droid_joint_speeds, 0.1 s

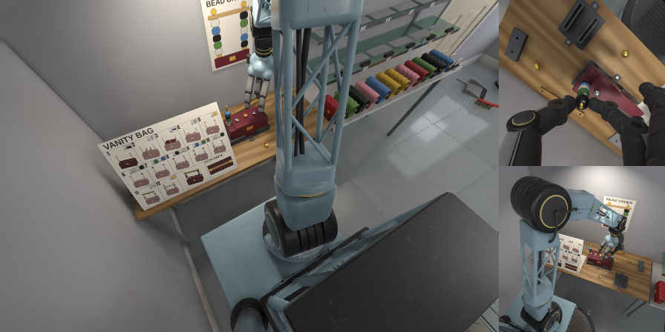R joints 11 18 -13 114 2 44 -151, 597 -232 212, 5 -7 -100, -60 79 -9, 17, tips 0 -21 175, 30 95 176, 0 19 178, -30 95 176. Torso joints 464. Camera -1 170 799, 44 -25 -86, -49 -87 0

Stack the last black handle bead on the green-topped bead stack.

[0.01, 0.05, 0.01, 0.02, 0.01, -0.07, -0.01, 0.99, 0.000, 0.000, 0.000, 0.000, 0.000, 0.000, 0.000, 0.000, 0.000, 0.000, 0.000, 0.000, 0.001]
